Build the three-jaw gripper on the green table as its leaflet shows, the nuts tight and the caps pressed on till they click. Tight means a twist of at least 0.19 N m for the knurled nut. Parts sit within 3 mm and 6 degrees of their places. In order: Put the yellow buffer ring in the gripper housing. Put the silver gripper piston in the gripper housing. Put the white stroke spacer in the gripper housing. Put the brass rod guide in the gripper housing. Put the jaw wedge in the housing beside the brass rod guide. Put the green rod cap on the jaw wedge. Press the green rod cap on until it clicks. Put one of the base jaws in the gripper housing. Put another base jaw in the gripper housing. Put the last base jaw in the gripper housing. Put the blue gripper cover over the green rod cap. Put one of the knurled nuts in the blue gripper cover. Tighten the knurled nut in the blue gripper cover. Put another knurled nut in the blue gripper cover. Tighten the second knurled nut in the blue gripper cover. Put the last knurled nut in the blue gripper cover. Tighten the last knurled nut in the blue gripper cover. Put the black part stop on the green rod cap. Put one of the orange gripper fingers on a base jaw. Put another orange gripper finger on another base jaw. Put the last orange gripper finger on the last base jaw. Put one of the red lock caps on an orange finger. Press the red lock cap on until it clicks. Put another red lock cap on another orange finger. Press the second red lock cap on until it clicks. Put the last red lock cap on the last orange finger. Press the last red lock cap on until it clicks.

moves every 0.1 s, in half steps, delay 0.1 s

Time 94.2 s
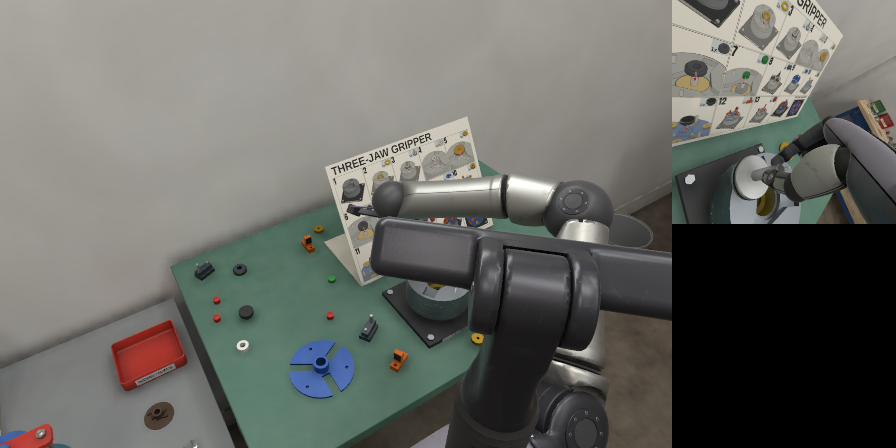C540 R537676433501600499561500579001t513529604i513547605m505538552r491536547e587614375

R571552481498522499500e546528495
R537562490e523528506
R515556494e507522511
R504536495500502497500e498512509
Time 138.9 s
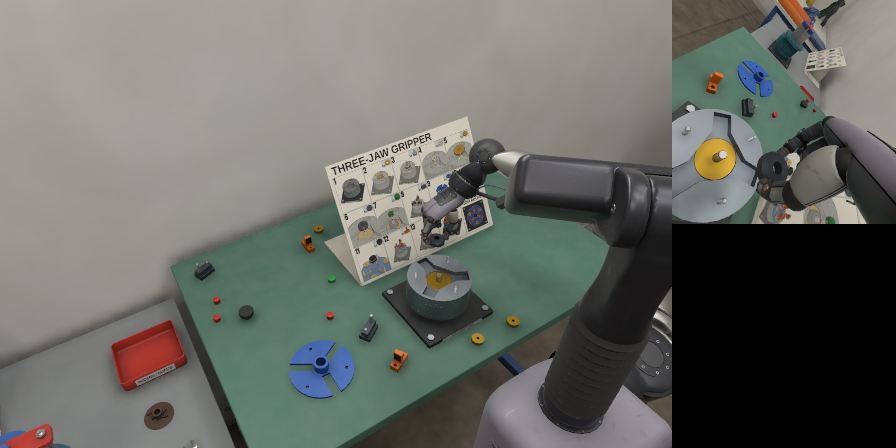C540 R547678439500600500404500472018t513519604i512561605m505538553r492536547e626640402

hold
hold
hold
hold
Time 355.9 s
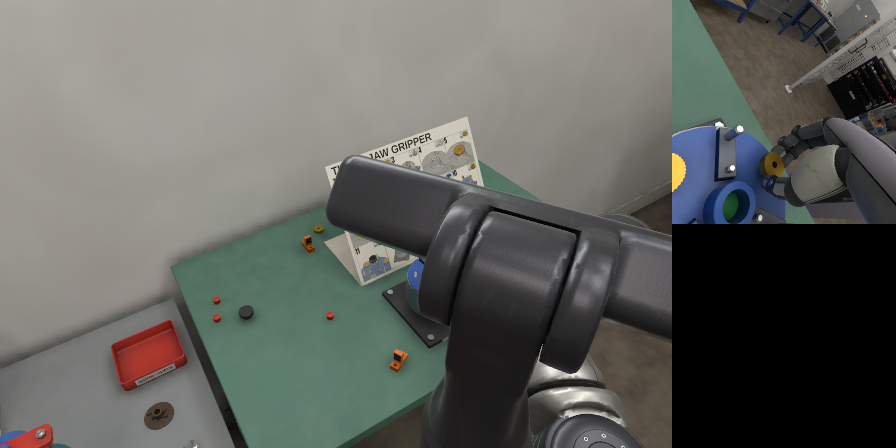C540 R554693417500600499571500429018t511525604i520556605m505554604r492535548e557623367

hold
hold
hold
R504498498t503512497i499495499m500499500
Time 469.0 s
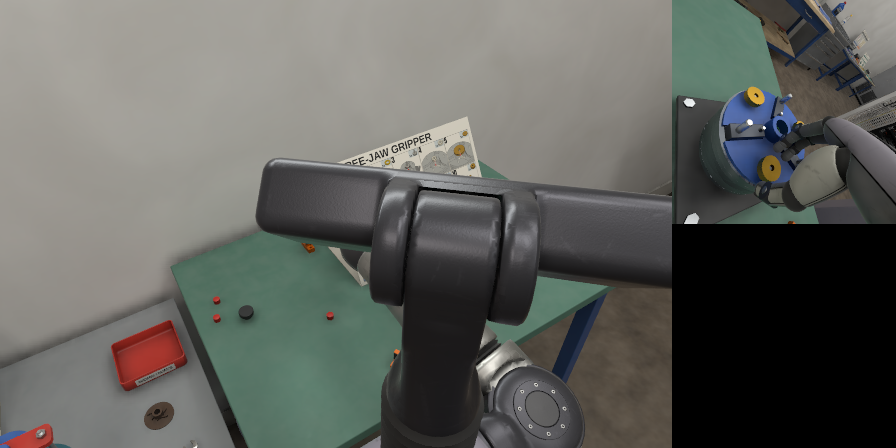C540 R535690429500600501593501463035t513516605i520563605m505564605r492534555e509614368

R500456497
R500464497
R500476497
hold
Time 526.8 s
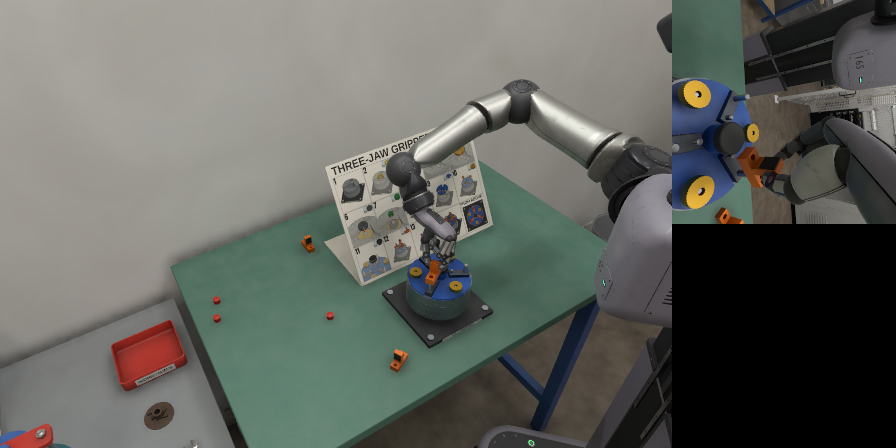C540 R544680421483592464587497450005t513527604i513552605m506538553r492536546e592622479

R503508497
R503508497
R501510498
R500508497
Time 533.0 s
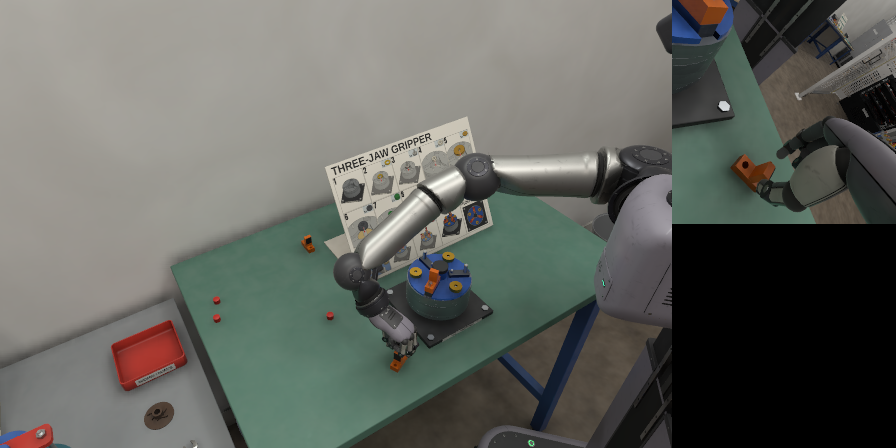C540 R523709390500600500582500443018t513518604i512560605m506537562r492534555e562637433

R501516498
R500512500
hold
hold
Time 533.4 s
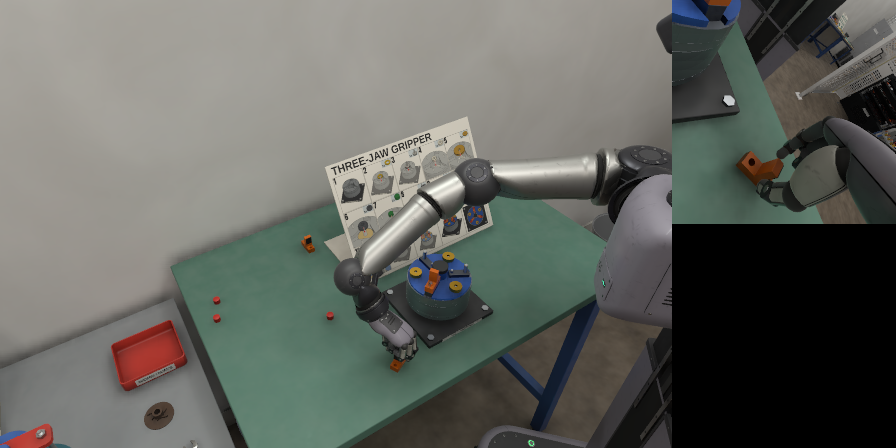C540 R523711390500600500582500443018t513518604i512560605m506537562r492534555e562639432

hold
Rt500503500i500495500
Rt500504500
Ri501494500
Rt500503500i501494500
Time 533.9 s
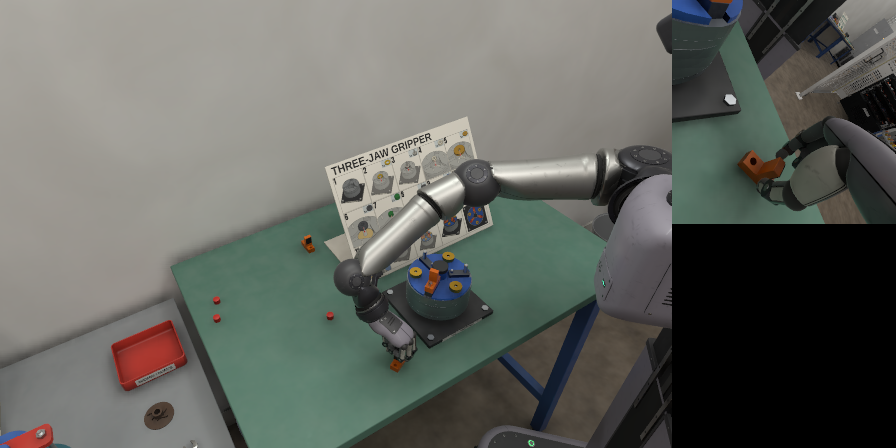C540 R523711390500600500582500443013t513521604i512556605m506537562r492534555e562639432

Rt500503500i501494500
Rt500503500i500494500
Rt500503500
Ri500495498
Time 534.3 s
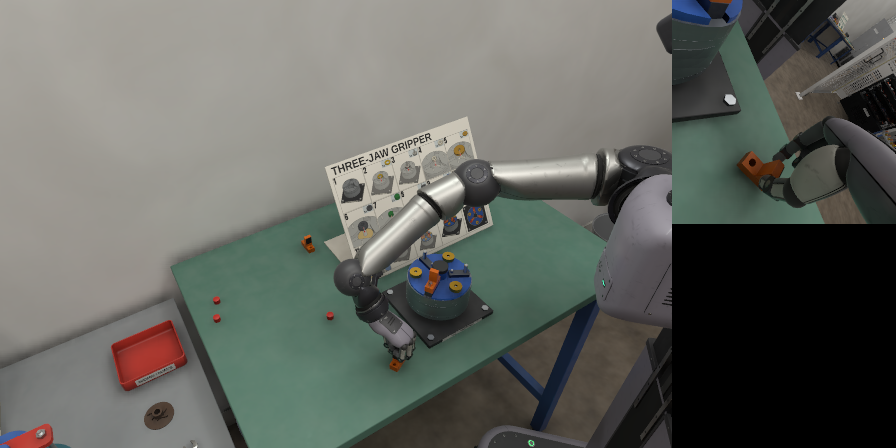C540 R523711390500600500582500443008t513523604i513551606m506537562r492534555e562639432

Rt501509498i502490496m500500498r500500498
Rt501515496i503485494m500500497
Rt501516495r500500497
R501494498t501517495i502486495m500500497
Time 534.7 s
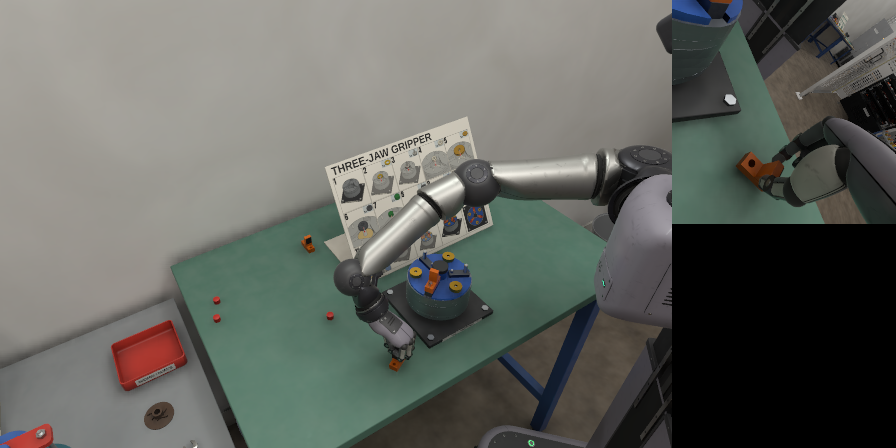C540 R523711390500600500582500443007t513524604i514549605m506537560r492534553e562639432

R501486498t502516495r500500498
R501476498i502485494m500500497r500500498
R503468500r500500498
R503466500
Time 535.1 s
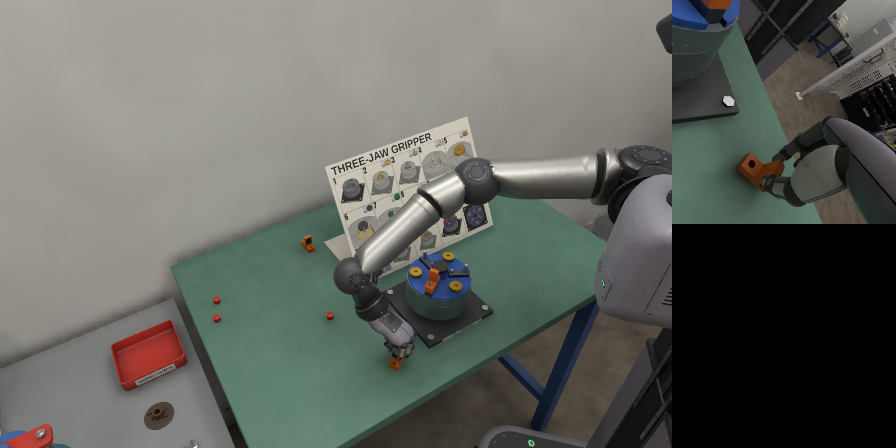C540 R523709390500600500582500443006t512525604i514550605m506537557r492534551e562637433

R501468498m500500498r500500498
R503478497
hold
R501494498m500500498r500501499
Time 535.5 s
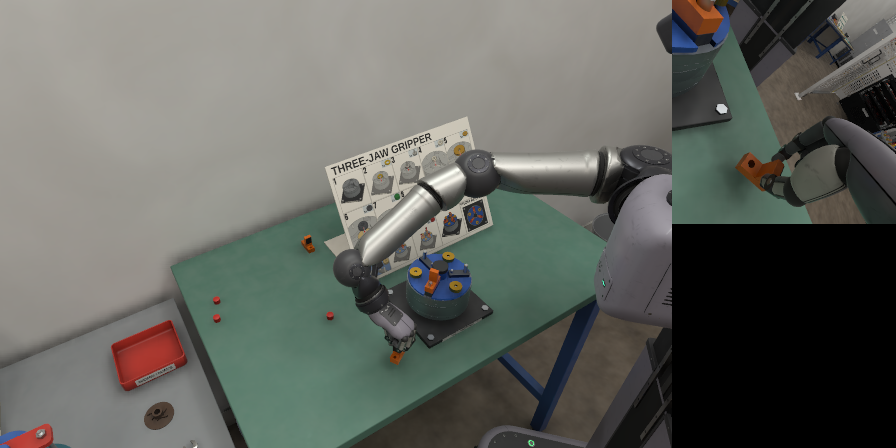C540 R523705390500600500582500443006t512525604i514550605m506537555r492534549e562634434

hold
hold
hold
R504476498t503515495m500501499r500501499
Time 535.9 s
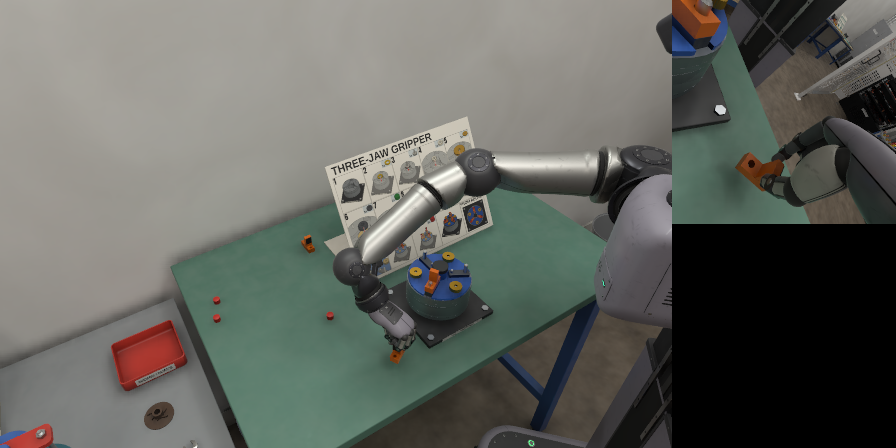C540 R523704390500600500582500443006t512525604i514550605m506537553r492535548e562634434

R507450501501504498500
R514414509500514500500
R523392519500524500500e525428570
R534390528500536500500
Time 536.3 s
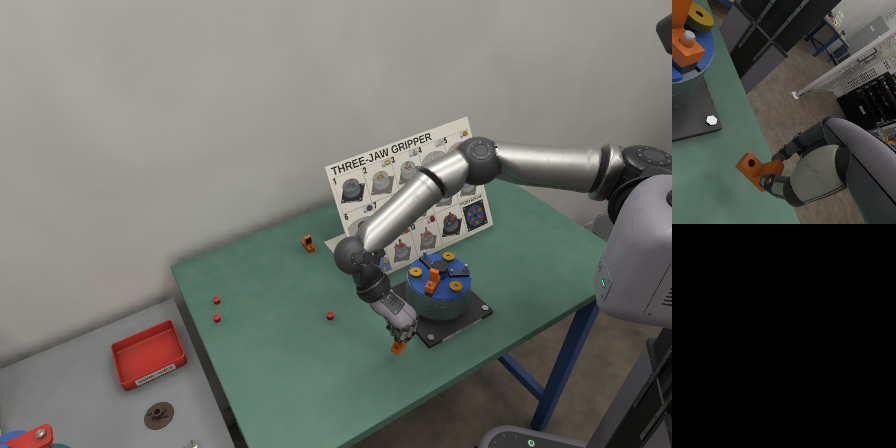C540 R524693392500600500579500438007t513525604i514550605m506538552r492536547e563626440

R541400535500542500500
R546416539500548500500
R548430543498548499500
R551440548500548497500
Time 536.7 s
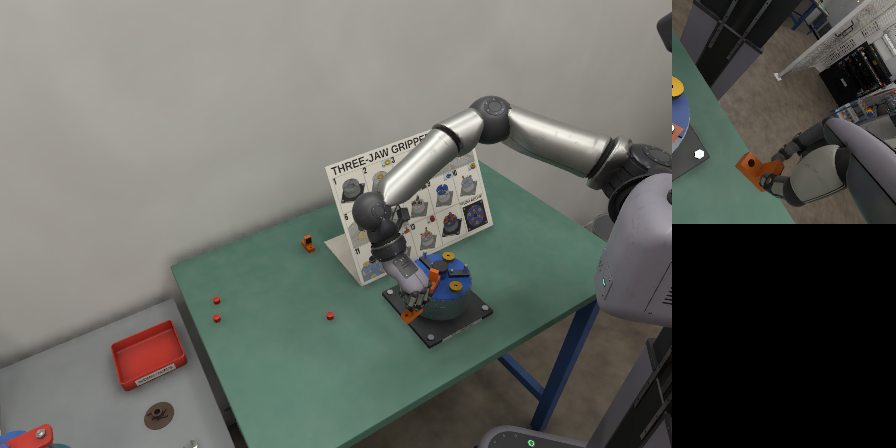C540 R531678398499600500560500420007t513525604i514550605m506538552r492536547e572614456

R553448555500548497500
R557456566501550498500
R562464576500550500500
R568472583500548500500
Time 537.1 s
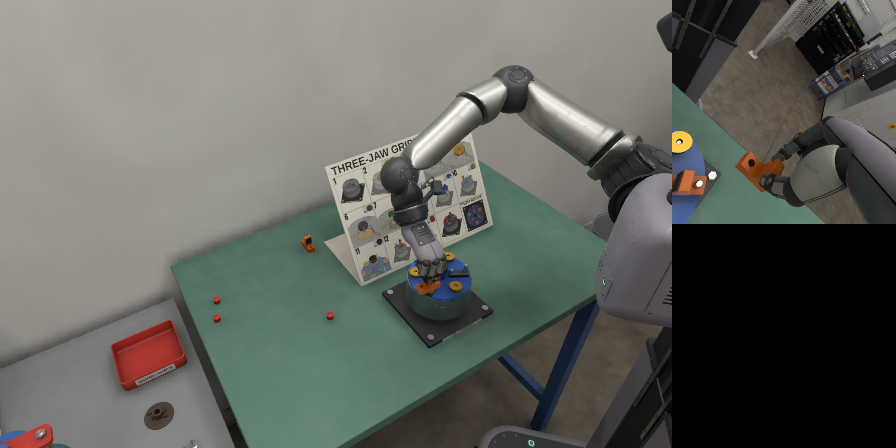C540 R540671409500600500535500407007t513525604i514550605m506538552r492536547e587607470

R573482587498548499500
R575492581498548499500e631514574
R573504572498546499500e628528563
R563522553501540498500
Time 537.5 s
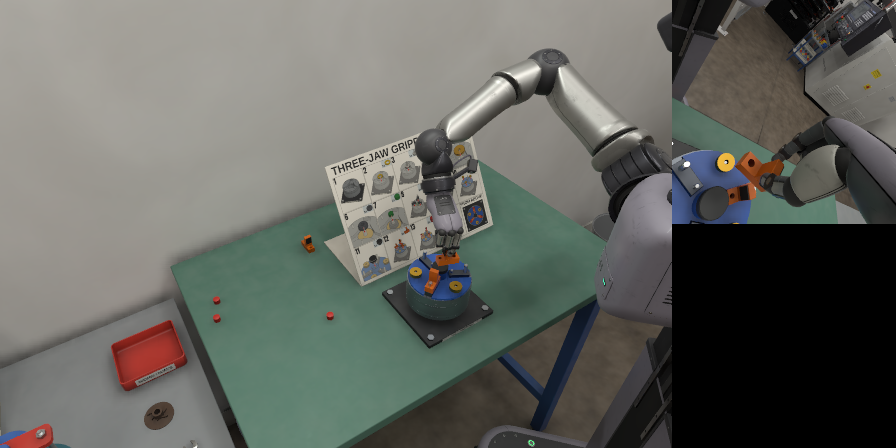C540 R552669423500600499508499400007t513525604i514550605m506538552r492536547e609608483

R549540536501532498500
R531550519501520498500
R515550507
R504534501
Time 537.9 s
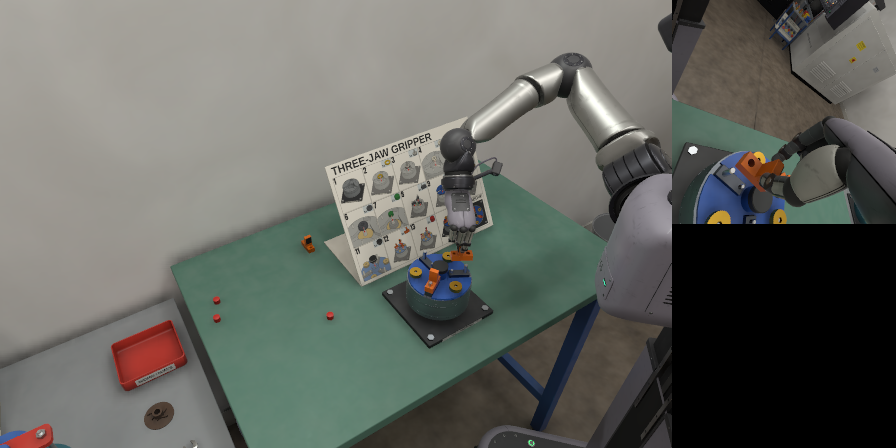C540 R559676428500600500494500400007t513525604i514550605m506538552r492536547e618613487

R501518498
hold
hold
hold
hold
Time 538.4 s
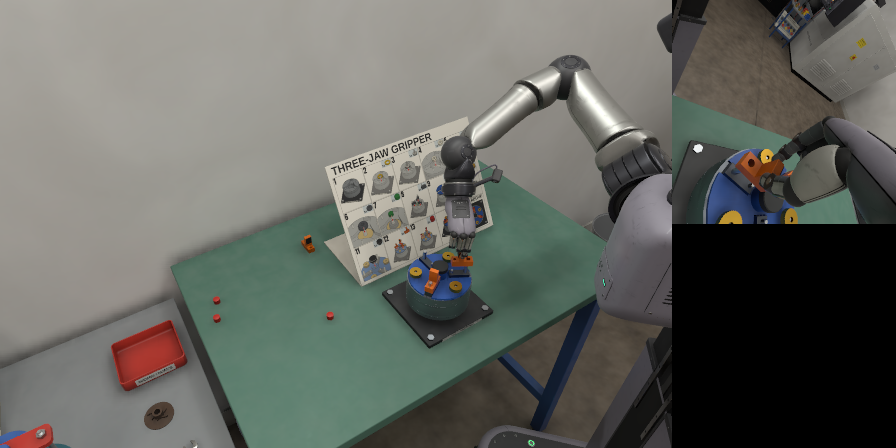C540 R559679428501600500494500400007t513525604i514550605m506538552r492536547e618613487

R498500499502498501500
R497504497504494501500
R497506497506494502500
R498506496
R500506497502498501500
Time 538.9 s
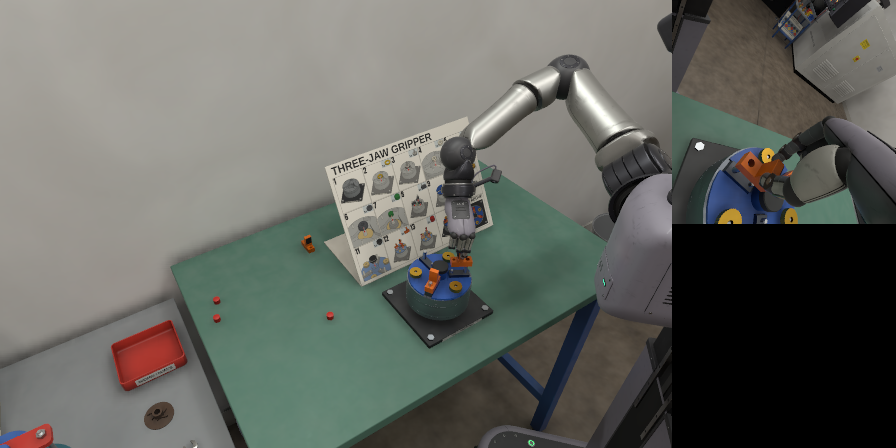C540 R558679429500600502496502400007t513525604i514550605m506538552r492536547e616613487

R500506497
R501506498
R500506497
R500508497
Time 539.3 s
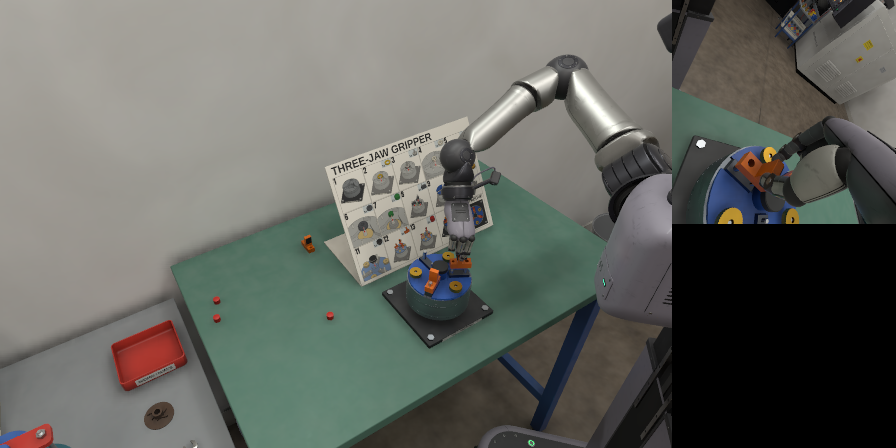C540 R558681428499600502497502400007t513525604i514550605m506538552r492536547e616613487

R500510497
R500510500
R501508498
R500508497
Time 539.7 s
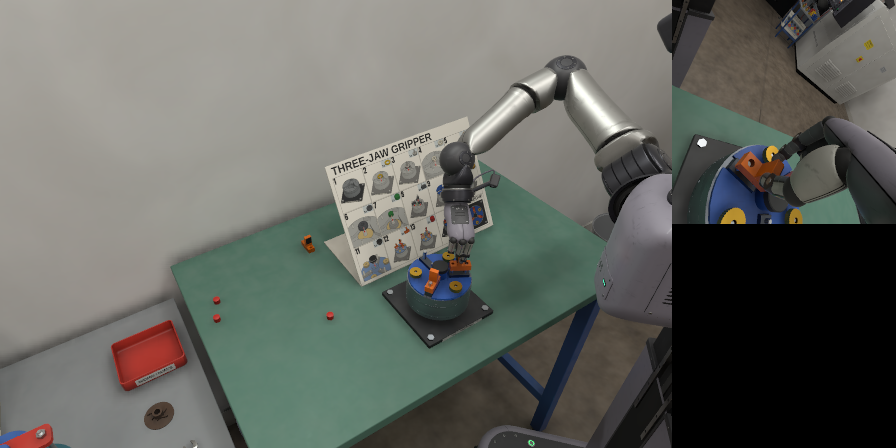C540 R558682429499600502497502400007t513525604i514550605m506538552r492536547e616613487

R500506497
R500506497
R500506497
R501506498
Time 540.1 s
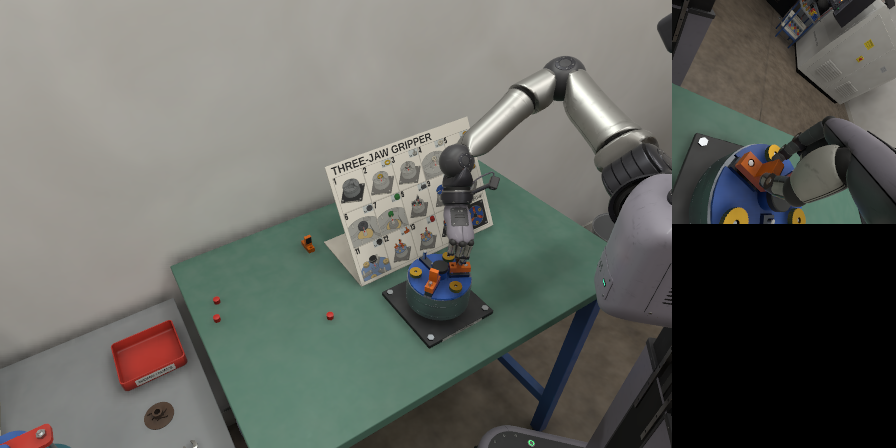C540 R558684428499600502497502400007t513525604i514550605m506538552r492536547e615614487

R501506498
R501506498
R500508497
R500508497
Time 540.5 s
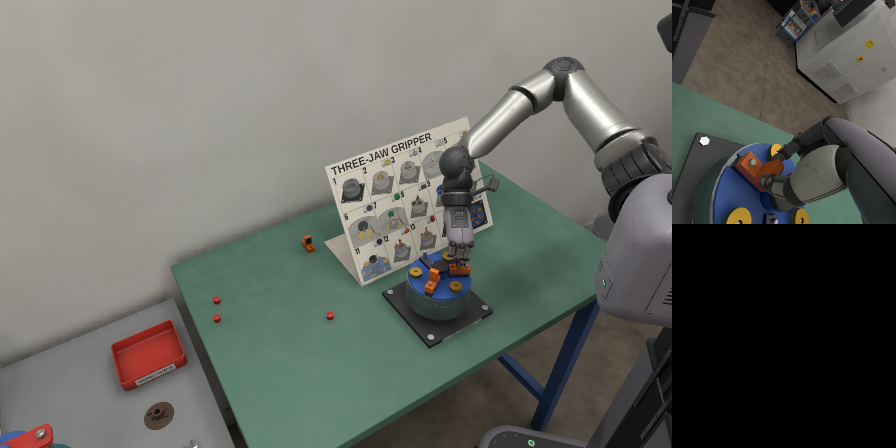C540 R558685429499600502497502400007t513525604i514550605m506538552r492536547e615614487

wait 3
Rt501508498i501492497
Rt501500500i500499500
Rt500499500i500501500
Rt500497500i500503500
Rt500497500i500504500
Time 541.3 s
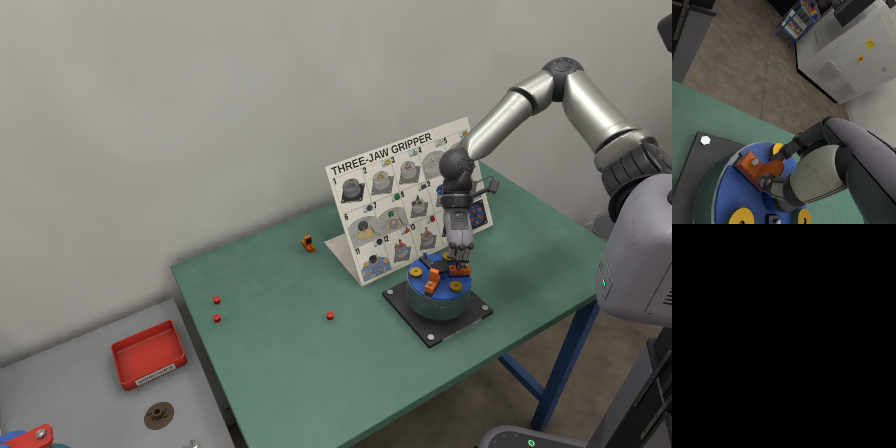C540 R558686428499600502497502400009t514523604i514551606m506538552r492536547e614614487

Rt500493500i500510500m500499502r500499502
Rt499495500i499508500m500499505r500499504
Rt499498500r500499504
Rm500500505r500499505
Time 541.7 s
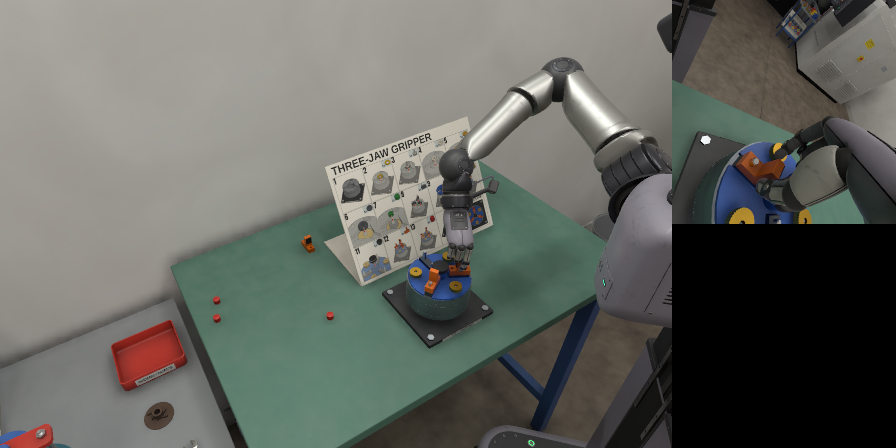C540 R558686428499600502497502400019t513517604i513560606m506537555r492535550e614614487

Rm500500505r500499504
R500496497m499500505r500500504
R500488497r500500502
R501478498
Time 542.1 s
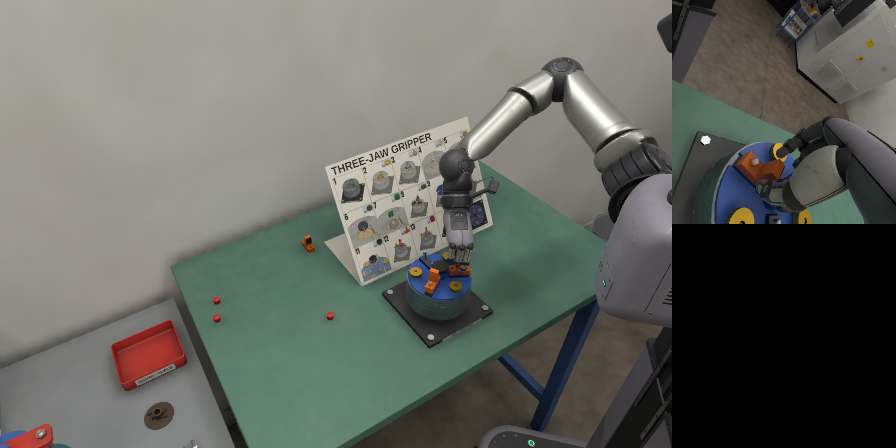C540 R558686428499600502497502400018t513518604i513561606m505537561r492534555e615614487

R501468498498500499500
R501464498
R498464499496500499500
R498470499
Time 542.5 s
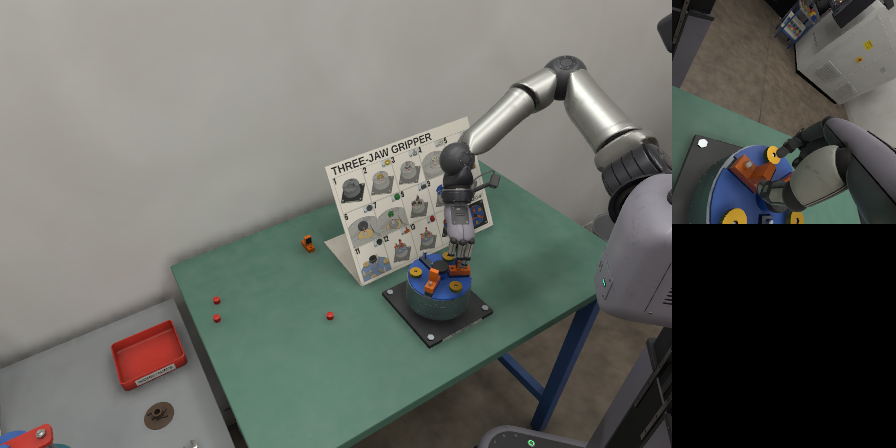C540 R558681428500600501497501400019t513518604i513561606m505537562r492534555e616613487

hold
hold
hold
hold
